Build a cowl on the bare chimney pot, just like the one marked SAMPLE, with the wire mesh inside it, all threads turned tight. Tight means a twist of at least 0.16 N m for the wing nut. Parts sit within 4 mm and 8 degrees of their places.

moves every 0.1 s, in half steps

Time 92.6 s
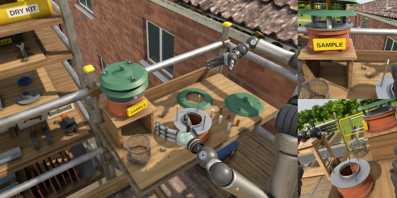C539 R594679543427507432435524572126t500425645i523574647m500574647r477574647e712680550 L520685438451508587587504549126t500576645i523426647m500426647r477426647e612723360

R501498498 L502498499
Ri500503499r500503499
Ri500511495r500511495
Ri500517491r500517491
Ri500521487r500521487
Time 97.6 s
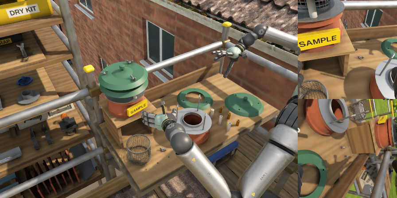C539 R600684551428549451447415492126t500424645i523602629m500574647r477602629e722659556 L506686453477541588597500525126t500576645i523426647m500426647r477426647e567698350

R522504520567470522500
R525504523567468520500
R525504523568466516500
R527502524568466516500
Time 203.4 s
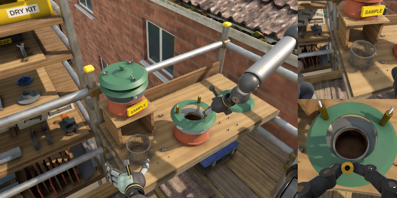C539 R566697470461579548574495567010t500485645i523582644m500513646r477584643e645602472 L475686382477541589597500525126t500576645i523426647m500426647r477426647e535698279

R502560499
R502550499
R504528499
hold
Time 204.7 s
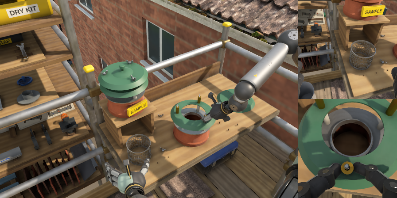C539 R566706469461579548574495567014t500483645i523582644m500515647r477585643e642609474 L475686382477541588597500525126t500576645i523426647m500426647r477426647e535698279

Rt500493500i500509494m500507500r500508495
Ri500514491m500506500r500509494
Rt500496500i500513490m500504500r500512491
Ri500510492
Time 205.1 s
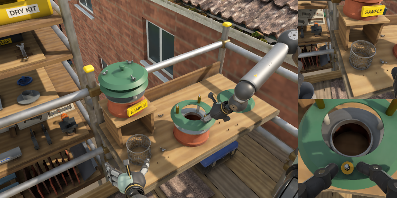C539 R566706470461579548574495567026t500477645i523595635m500521647r477593637e642609474 L475686382477541588597500525126t500576645i523426647m500426647r477426647e535698279

Rr500504496
Ri500508493r500504497
Rr500504497
hold
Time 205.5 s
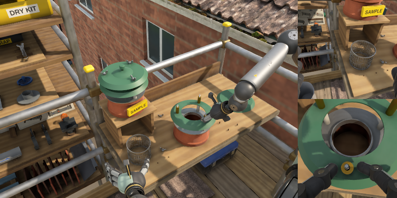C539 R566706470461579548574495567027t500477645i523598634m500522647r477596635e642609474 L475686382477541588597500525126t500576645i523426647m500426647r477426647e535698279

Ri500504496r500504496
Rr500504497
R505496497 L503500503
R520484487i500504497e503482495 L505514526494498498500
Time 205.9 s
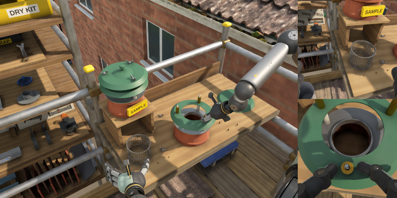C539 R566706469461579548574495567027t500477645i523600632m500522647r477601630e642609474 L475686382477541588597500525126t500576645i523426647m500426647r477426647e535698279

R540470482 L508528554486496496500
R561470504501500502500i500503497 L511540575481496495500
R574478532i500501499 L512548586479494492500
R582484551501500502500 L513550592479494492500
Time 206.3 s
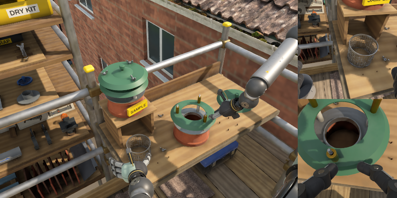C539 R577700470460578549574496567027t500477645i523603629m500522647r477602629e653604476 L476695397477552582596499528126t500576645i523426647m500426647r477426647e527694286

R584486559501500504500 L511550592479494492500
R582486565503500505500e638524524 L511550592477494492500
R574486571503500505500e644546518 L511550590477494494500
R564484579503500505500e646568510 L511552590477494494500
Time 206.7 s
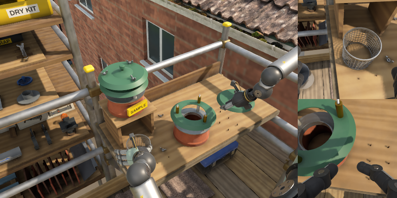C539 R594697484457576550574497567027t500477645i523603629m500522647r477602629e682610481 L478707417477566571595499532126t500576645i523426647m500426647r477426647e519692305

R555486589503500505500 L511552592479494492500
R543486594 L511550592479494492500
R533486596503500503500 L510548586479494494500
R525486600505500505500 L509538569483494495500
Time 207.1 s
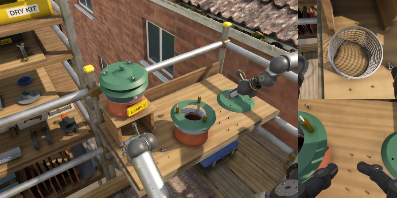C539 R603695504456574551574498568027t500477645i523603629m500522647r477602629e707623479 L480718437478578558593499536126t500576645i523426647m500426647r477426647e516691330

R521488601 L506528547488496497500
R518488596503500505500 L505512522494498498500
R515488591503500505500e516510494 L501502504
R514488574503500503500
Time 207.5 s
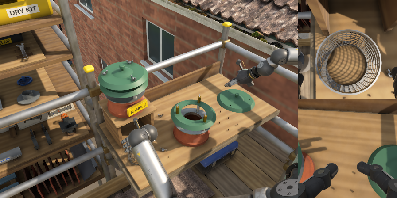C539 R607693526453572551574500568027t500477645i523603629m500522647r477602629e715629477 L481722444478582553593500538126t500576645i523426647m500426647r477426647e517689339

R508490554503500503500
R505494528
hold
hold
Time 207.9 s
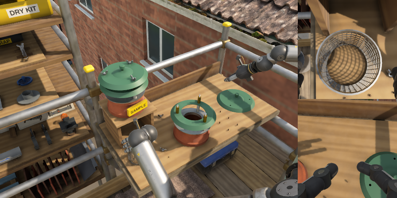C539 R609692534452571552574500568027t500477645i523603629m500522647r477602629e716629476 L481722444478582553593500538126t500576645i523426647m500426647r477426647e517689339

hold
hold
hold
R497498495 L499498498
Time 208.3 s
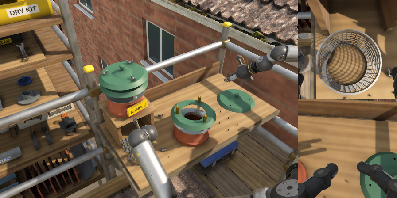C539 R609692534452570552574500568027t500477645i523603629m500522647r477602629e716629476 L481722443478582553593500538126t500576645i523426647m500426647r477426647e517689339

R495498495
R497498495 L499498496
hold
hold
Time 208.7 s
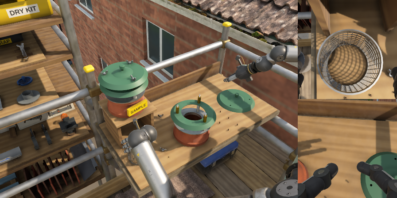C539 R608692533452570552574500568027t500477645i523603629m500522647r477602629e715629477 L481722443478582553593500538126t500576645i523426647m500426647r477426647e517689338

L502518509
L499538518
L500544516
L499534510
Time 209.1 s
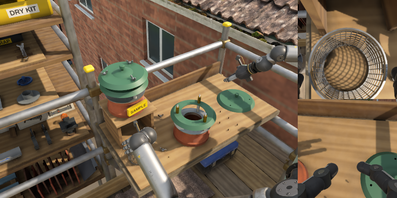C539 R608692533452570552574500568027t500477645i523603629m500522647r477602629e715629477 L481729446478582553593500538126t500576645i523426647m500426647r477426647e518691339

L501530504
L500528500
L501518498
hold
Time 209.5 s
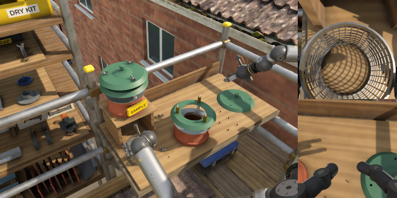C539 R608692533452570552574500568027t500477645i523603629m500522647r477602629e715629477 L481735447478582553593500538126t500576645i523426647m500426647r477426647e520693339

L501498498
Lt500498500i500502500m500502500r500502500
Lt500495500i500505500m500505500r500505500
Lt500495500i500505500m500505500r500505500
Lt500496500i500505500m500505500r500505500
Lt500499500i500504500m500505500r500504500
Lt500501500i500499500m500499500r500504500
Lt500501500i500499500m500499500r500504500
Lr500504500
Lt500496501i500502500m500502500r500499500
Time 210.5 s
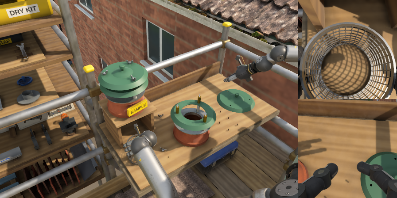C539 R608692533452570552574500568027t500477645i523603629m500522647r477602629e715629477 L481735447478582553593500538123t500572645i523432647m500432646r477435647e520693339

Lt500492502i500504501m500504501r500501500
Lt500489503i500505501m500506501r500503501
Lm500506502r500506502
Lt500490503i500506502m500507502
Lr500506501
hold
Li500505501m500506501
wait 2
Le517516515
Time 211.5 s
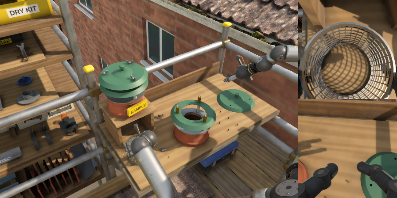C539 R608692533452570552574500568027t500477645i523603629m500522647r477602629e715629477 L481735447478582553593500538120t500571645i523433647m500433647r477436647e520693339

Le535534526
Le543540532
L501498498e545536533
Le547532535
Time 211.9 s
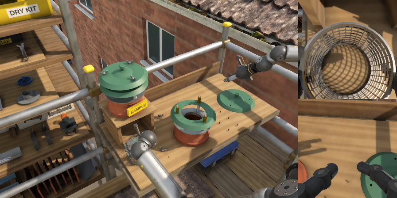C539 R608692533452570552574500568027t500477645i523603629m500522647r477602629e715629476 L481735447478582553593500538120t500571645i523433647m500433647r477436647e528701344

Le547528535
Le548526536
Le547522535
Le547520533
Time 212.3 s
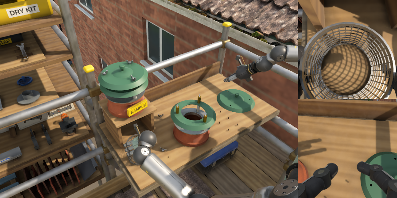C539 R608692533452570552574500568027t500477645i523603629m500522647r477602629e715629477 L481735447479582553593500537120t500571645i523433647m500433646r477436647e539707352

Le546516531
Le542514528
Le541512525
Le538510522
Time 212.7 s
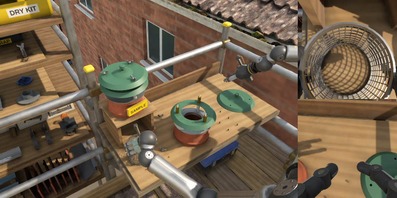C539 R608692533452570552574500568027t500477645i523603629m500522647r477602629e715629477 L481735447479582553593500538120t500571645i523433647m500433646r477436647e549710358

Le534508519
Le533506517
L499498496e529504516
Le526504513
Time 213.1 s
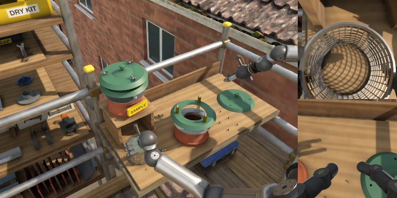C539 R608692533452570552574500568027t500477645i523603629m500522647r477602629e715629477 L481735447479582553593500538120t500571645i523433647m500433646r477436647e557712363

Le522502512
Le520502511
Le519500513
Le517498513
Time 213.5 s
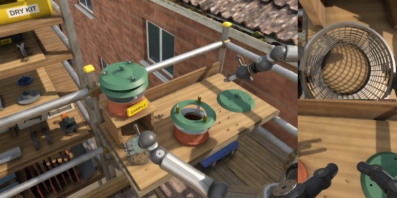C539 R608692533452570552574500568027t500477645i523603629m500522647r477602629e715629477 L481735447479582554593499537120t500571645i523433647m500433646r477436647e562712366

L501494498
L501474496
L507454498500498500500
L522442502500496500500
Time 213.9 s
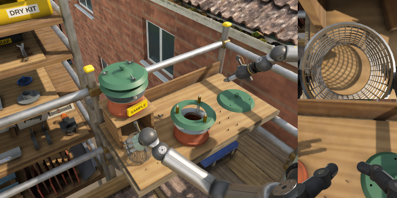C539 R608692533452570552574500568027t500477645i523603629m500522647r477602629e715629477 L482729447478582553592500538120t500571645i523433647m500433646r477436647e564711367

L540442504500496500500
L556434507500494500500
L566426507500492500500
L568420508500490500500
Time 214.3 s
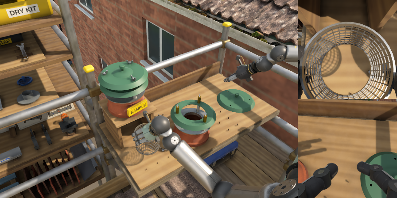C539 R608692533452570552574500568027t500477645i523603629m500522647r477602629e715629477 L494714449475582552590500543120t500571645i523433647m500433646r477436647e566712367

L566422509500490500500
L566422509501492498500
L568422510501492498500
L570420510500492500500
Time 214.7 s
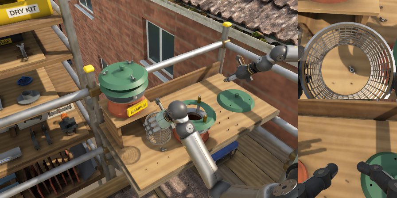C539 R608692533452570552574500568027t500477645i523603629m500522647r477602629e715629477 L509697452471582550587500550120t500571645i523433647m500433646r477436647e563711367

L569422512500492500500
L572424517501492498500
L572432523501492498500t500491502
L574436532500490500500
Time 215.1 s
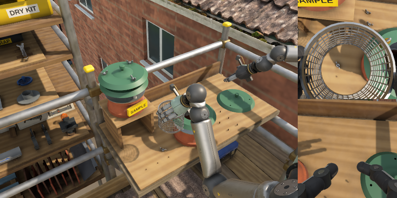C539 R608692533452570552574500568027t500477645i523603629m500522647r477602629e715629477 L522683455469582548584500555120t500571645i523433647m500433646r477436647e557705372

L574444540500490500500
L574454551501490498500
L573466561501492498500e492448545
L570478570500492500500
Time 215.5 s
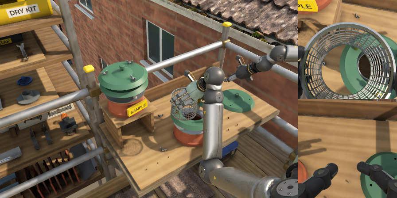C539 R608692533452570552574500568027t500477645i523603629m500522647r477602629e715629477 L540673468465582545579500562120t500571645i523433647m500433646r477436647e554694381

L565490575502492501500
L564494577502492499500
L556502569501492498500
L542518553
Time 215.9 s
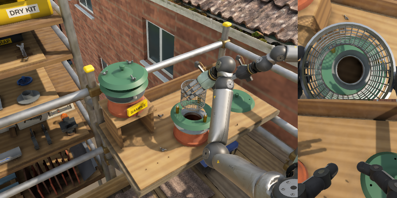C539 R608692533452570552574500568027t500477645i523603629m500522647r477602629e715629477 L552673483462582543575500566120t500571645i523433647m500433646r477436647e558684391

L527536532502498501500
L511550511
L502556501
L499556496
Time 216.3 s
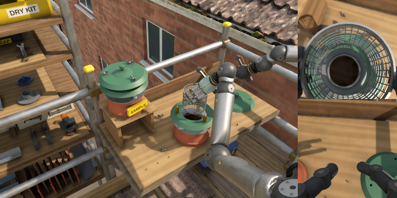C539 R608692533452570552574500568027t500477645i523603629m500522647r477602629e715629477 L556685488461582542574500567120t500571645i523433647m500433646r477436647e560686390

L499548496
L501524496
L501506496
hold
hold
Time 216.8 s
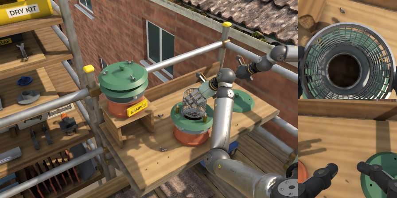C539 R608692533452570552574500568027t500477645i523603629m500522647r477602629e715629477 L556690488461582543574500567120t500571645i523433647m500433646r477436647e560690388

hold
hold
L499500496
L500504494
L500508494
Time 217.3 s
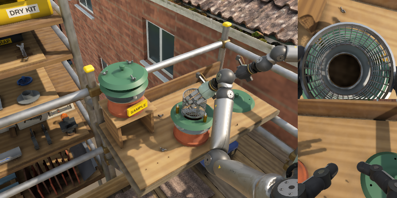C539 R608692533452570552574500568027t500477645i523603629m500522647r477602629e715629477 L556691487462582543574500567120t500571645i523433647m500433646r477436647e560690388

L500508494
L500508494498500501500
L500510494
L499510496500500500500
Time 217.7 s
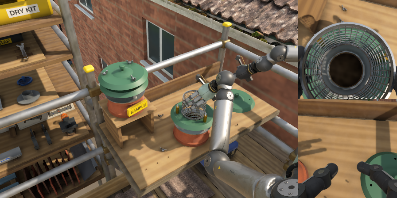C539 R608692533452570552574500568027t500477645i523603629m500522647r477602629e715629477 L556693487461582542574501567120t500571645i523433647m500433646r477436647e560691387

L499510496
L501504496
L501500496
hold
hold
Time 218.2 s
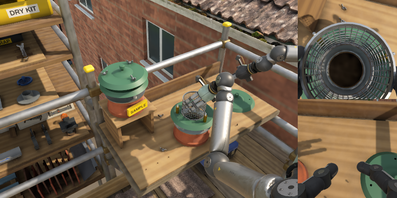C539 R608692533452570552574500568027t500477645i523603629m500522647r477602629e715629477 L556695487461582542574501567120t500571645i523433647m500433646r477436647e560692386

L499518498
L499538498
L499548496
L499544496
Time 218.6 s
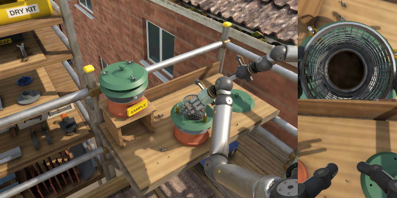C539 R608692533452570552574500568027t500477645i523603629m500522647r477602629e715629477 L556700487461582542574501567120t500571645i523433647m500433646r477436647e560695384

L501538498
L501534496
L501518496
hold
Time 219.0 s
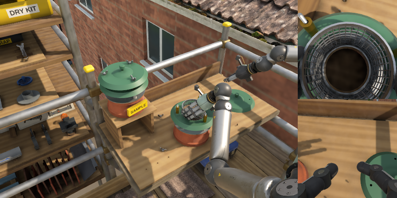C539 R608692533452570552574500568027t500477645i523603629m500522647r477602629e715629477 L556709487461582542574501567120t500571645i523433647m500433646r477436647e560698382

hold
L499500498t500493502i500503501m500505501r500504501
Lt500498500i500501500m500502500r500501500
Lt500501500i500499500m500499500r500499500
hold
Li500499500m500499500r500499500
Lt500501500i500499500m500499500r500499500
Lt500503500i500497500m500497500r500497500
Lt500505500i500495500m500494500r500493500
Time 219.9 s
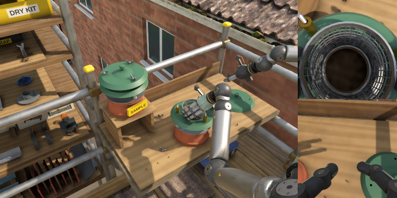C539 R608692533452570552574500568027t500477645i523603629m500522647r477602629e715629477 L556709487461582542574501567126t500575644i523429646m500429646r477433647e560698382

Lt500503500r500493500
Lt500500501r500495500
Lm500500501
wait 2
R514518508499514498500t500497500m500503500 L501470496t500498500m500501500
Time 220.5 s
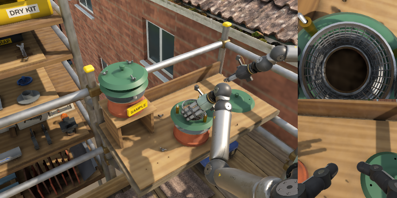C539 R608692533452570552574500568027t500477645i523603629m500522647r477602629e715629477 L556709487461582542574501567126t500577645i523426646m500425647r477426646e560698382

R529540522497528497500t500493500m500506500 L502442492
R541556532497536497500t500492500m500508500e478512513 L499428489t500499500
R548566536495542495500e469514517 L489436480502498501500t500501500
R552570539495546495500e458510520 L467456460503498503500
